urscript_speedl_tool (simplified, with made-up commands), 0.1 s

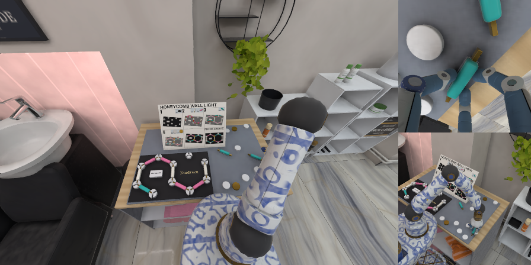R 419 721 367, 1 100 0, 98 -1 21, 25, tips 0 -21 147, 17 10 147, -18 11 147. Base. Head -4 47. Camera 748, 0 73 68, 100 0 0

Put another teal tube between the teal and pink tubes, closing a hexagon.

speedl(in_tool([0.000, 0.000, 0.000, 0.00, 0.00, 0.00]), a=5)
rq_move(218)
set_thumb([0.000, 0.059, -0.003])
set_index([-0.027, -0.012, -0.008])
set_middle([-0.012, -0.001, -0.007])
set_base([0.000, 0.000, 0.00])
set_head([0.00, 0.00])
